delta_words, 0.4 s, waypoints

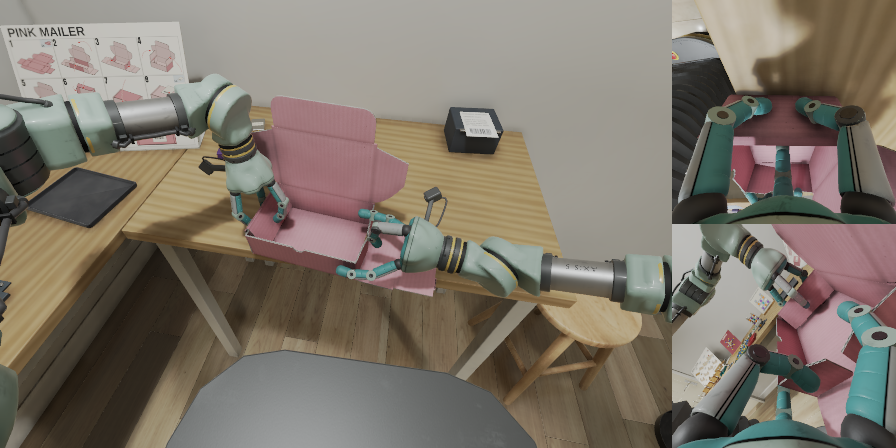R 33 441 380, -94 3 35, 8 99 15, 99, tips 0 27 98, 61 37 147, -65 37 146. L -145 497 470, 14 99 -4, -24 8 97, 32, tips 0 24 146, 20 -13 147, -20 -14 147. Base. Head 8 48. Camera 1338, 0 75 67, 100 0 0

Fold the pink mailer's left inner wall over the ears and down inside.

R down 5 tipnear 2 open 5t500501501i503509498m500500500 L down 3 away 4 tipright 1 close 15t500500500i496500499m502506499 B500500500
